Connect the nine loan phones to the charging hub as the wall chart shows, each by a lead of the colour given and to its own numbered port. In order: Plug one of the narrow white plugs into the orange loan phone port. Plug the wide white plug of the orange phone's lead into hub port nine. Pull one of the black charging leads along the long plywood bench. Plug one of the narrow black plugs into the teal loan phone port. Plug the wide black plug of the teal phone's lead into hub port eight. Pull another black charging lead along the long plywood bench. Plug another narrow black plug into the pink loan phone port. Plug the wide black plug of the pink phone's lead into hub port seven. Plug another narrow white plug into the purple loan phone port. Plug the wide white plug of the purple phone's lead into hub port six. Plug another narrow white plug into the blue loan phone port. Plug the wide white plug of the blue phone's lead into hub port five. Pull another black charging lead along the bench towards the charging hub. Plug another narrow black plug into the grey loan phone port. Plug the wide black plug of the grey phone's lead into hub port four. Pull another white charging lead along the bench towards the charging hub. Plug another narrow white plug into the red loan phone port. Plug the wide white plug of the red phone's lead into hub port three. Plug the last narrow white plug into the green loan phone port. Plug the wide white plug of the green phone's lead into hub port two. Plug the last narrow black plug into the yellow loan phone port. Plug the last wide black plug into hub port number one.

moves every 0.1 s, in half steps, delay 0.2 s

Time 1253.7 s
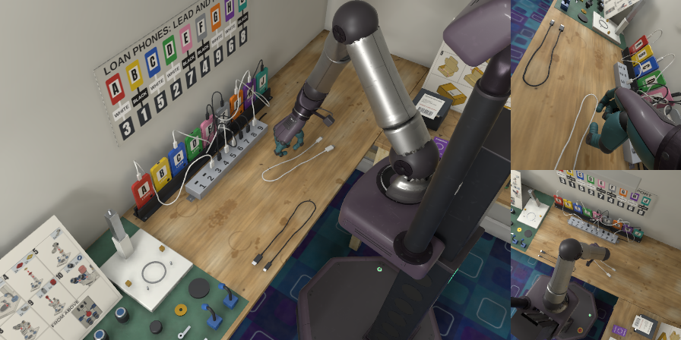C550 R533775498511599506411513456011t517528607i517566608m507543574r490540566l478539560e559643472

R533488514502582491500
R531490514500584492500
R531490512498584492500
R531492514498584492500
R531492514499582494500
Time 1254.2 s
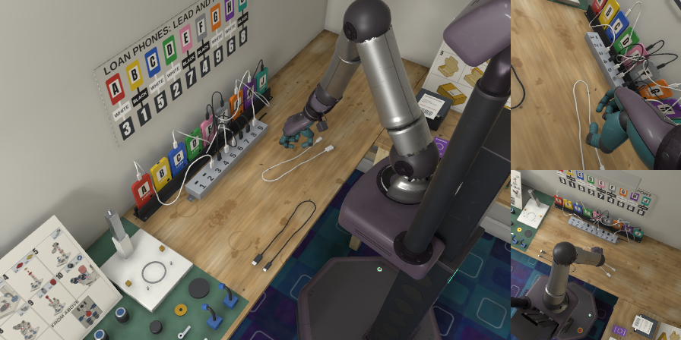C550 R540773501519598498403519512011t517528607i517566608m507543574r490540566l478539560e564638466

R529492515499582496500
R531494514499582496500
R530494517497582496500
R530496517497582496500
R528496517500584498500
